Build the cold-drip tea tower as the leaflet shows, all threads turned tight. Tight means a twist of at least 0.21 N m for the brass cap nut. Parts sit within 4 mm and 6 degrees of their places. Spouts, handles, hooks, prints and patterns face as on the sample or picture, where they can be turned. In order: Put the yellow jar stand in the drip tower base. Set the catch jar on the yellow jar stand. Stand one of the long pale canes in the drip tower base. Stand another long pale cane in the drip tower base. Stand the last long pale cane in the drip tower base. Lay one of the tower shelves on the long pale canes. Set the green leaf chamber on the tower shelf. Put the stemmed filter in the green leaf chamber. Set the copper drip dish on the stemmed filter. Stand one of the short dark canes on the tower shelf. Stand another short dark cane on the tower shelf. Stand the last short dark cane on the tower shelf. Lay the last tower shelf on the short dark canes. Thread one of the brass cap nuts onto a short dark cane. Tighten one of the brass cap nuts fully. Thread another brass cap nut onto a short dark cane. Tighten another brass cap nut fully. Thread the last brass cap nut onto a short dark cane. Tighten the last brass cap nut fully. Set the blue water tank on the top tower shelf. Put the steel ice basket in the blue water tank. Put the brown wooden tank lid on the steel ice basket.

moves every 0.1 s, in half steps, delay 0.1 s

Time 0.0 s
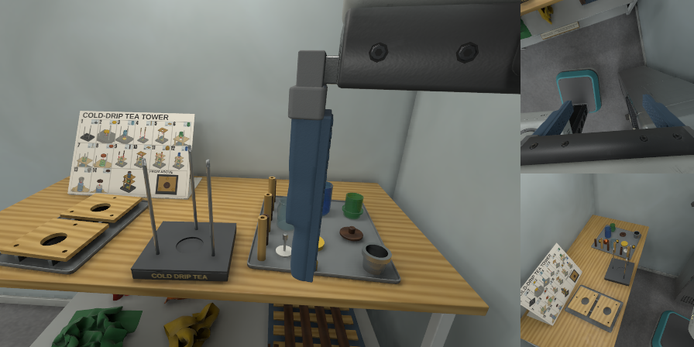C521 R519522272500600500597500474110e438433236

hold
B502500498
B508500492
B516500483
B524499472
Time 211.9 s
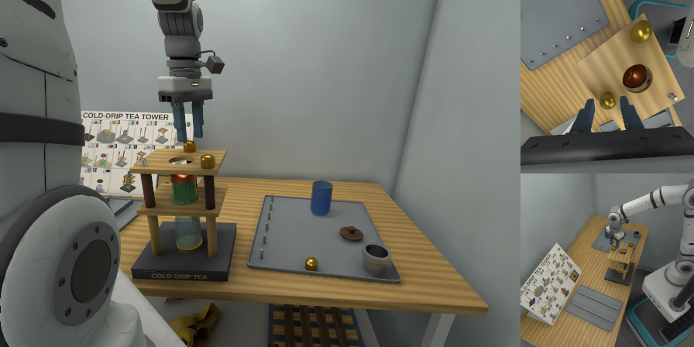C521 R463535395500600500450500413039e457434312

R587512466500454500500
R593522462500446500500
R595530463498440499500
R595536463499438497500
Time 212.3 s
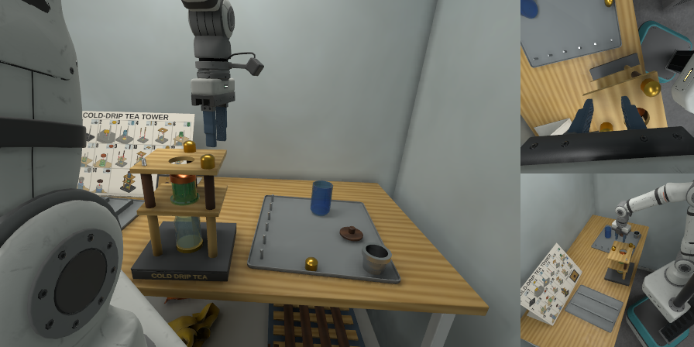C521 R479537389499600500478500402043e460433309

R592544464501438498500
R590548465500438500500
R587554466500438500500
R584560467501438498500
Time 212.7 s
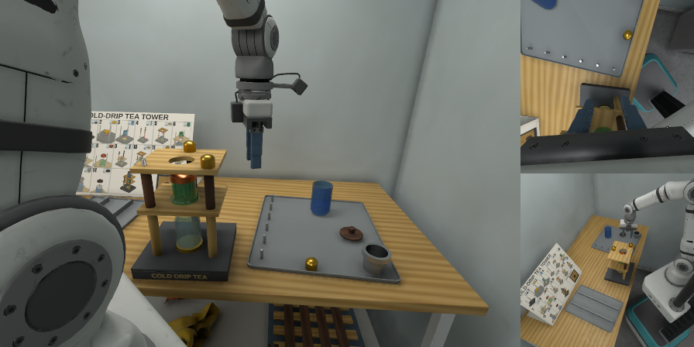C521 R501548379499600500530500404043e469435313

R579566469501438498500
R574570472499438497500
R569580474499438497500
R561586477500438500500
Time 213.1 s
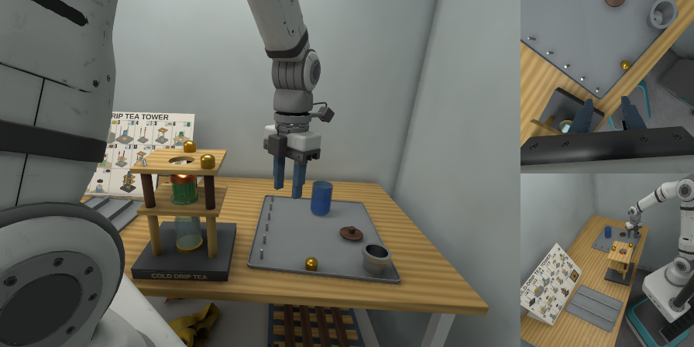C521 R516560373499600500565500424043e477438318

R549590479500438500500
R540590486501440498500
R525582491501444498500
R513568494501450498500
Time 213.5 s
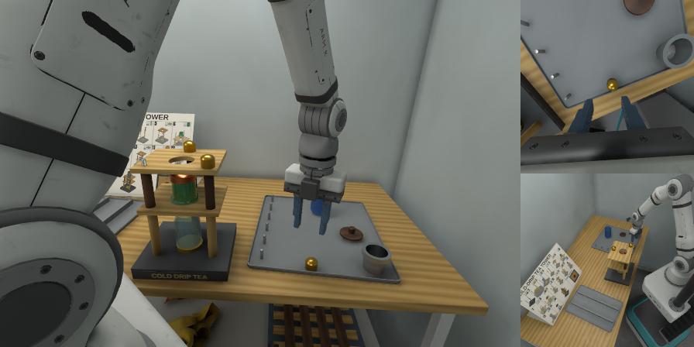C521 R527580369499600500592501460043e490446327

R506548496501464498500
R503530499500480500500
R500514500500490500500
R500504500
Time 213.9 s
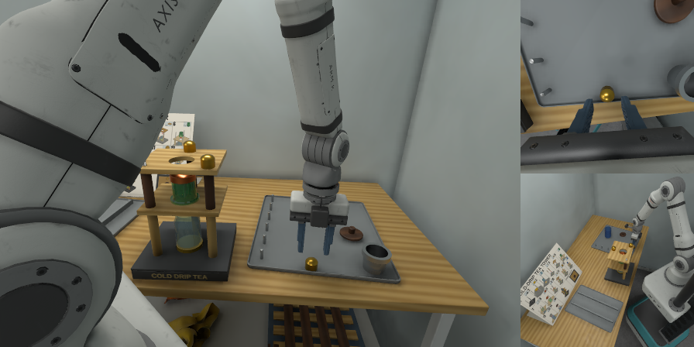C521 R529591368499600500599501487043e497452333

hold
hold
R500510500498502499500
R498524499
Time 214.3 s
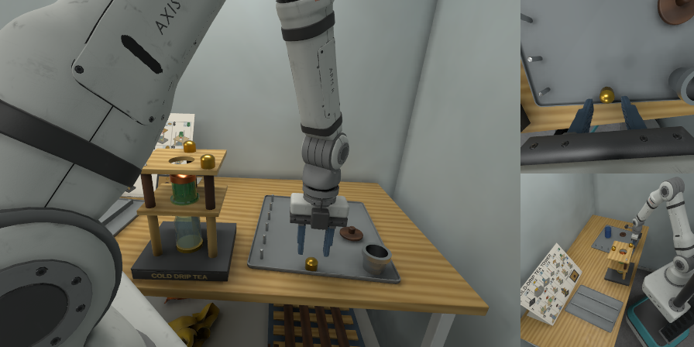C521 R529592368500600500599500489043e497453333

R500534500
R500534500
R500528500
R500520500
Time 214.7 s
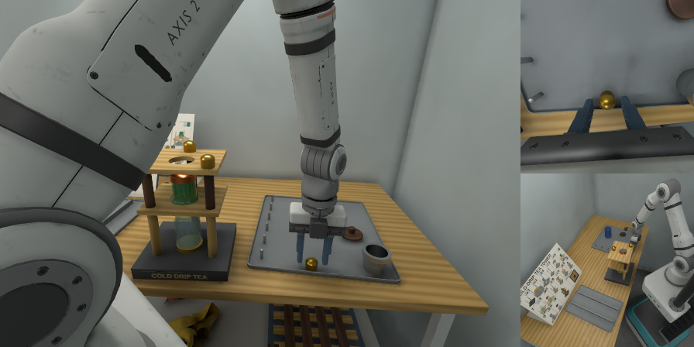C521 R529598368500600499599500488043e500456337

hold
hold
R500500500
R500500500
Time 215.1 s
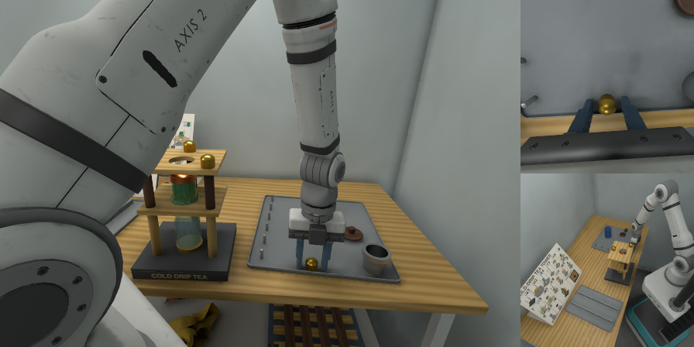C521 R529601368500600499599500488043e501458338

R500500500500500500460
R500498500500500500460
R500500500500500500460
R500500500500500500462
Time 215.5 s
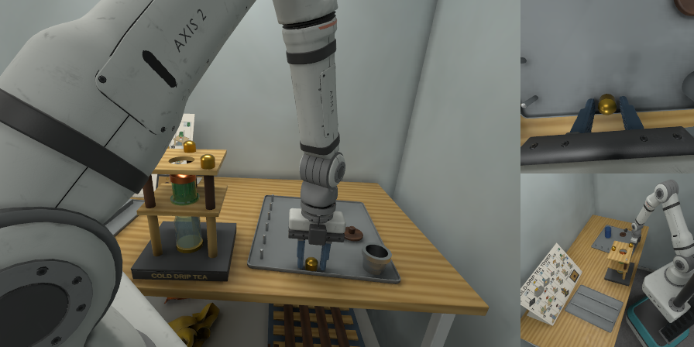C521 R529601368500600499599500488034e501458339

hold
hold
R500496500
R500482500
R500464500
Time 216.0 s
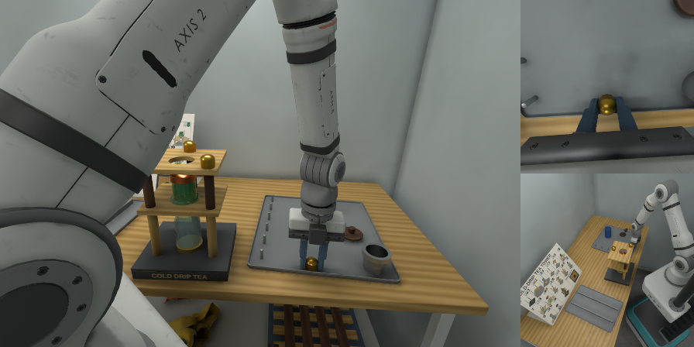C521 R529600368500600499599500488027e501458338

R498444499500494500500
R496430499500486500500
R492424499500476500500
R487424499500466500500
